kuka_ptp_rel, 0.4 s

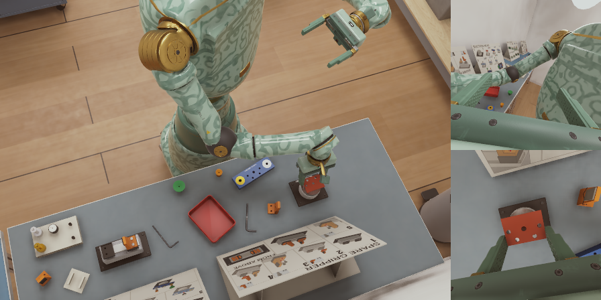R joints 38 8 -41 76 58 -119 -68, 509 -133 962, 17 -12 -98, -59 -81 0, 63. L joints 39 40 -32 114 -71 84 -78, 326 65 1300, -37 -93 -7, -93 36 9, 110. Torso joints 495. Base. Camera 487 -726 2288, -18 35 -92, 82 56 5

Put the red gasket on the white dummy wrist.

R: PTP_REL {A1 -0.06, A2 -0.12, A3 -0.11, A4 -0.05, A5 -0.14, A6 0.13, A7 0.07}
R: GRIP(59.3)
